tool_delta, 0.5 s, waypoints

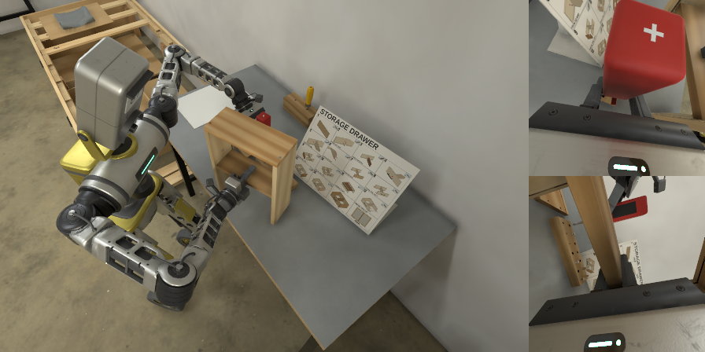R -44 826 639, 55 0 83, 0 -100 0, 15. L -8 834 820, 51 72 -48, -68 0 -73, 42. Base. Camera 1001, 0 80 60, 100 0 0

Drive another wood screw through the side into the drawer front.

R500501500501500500485 L508491512500500500490 B500500500
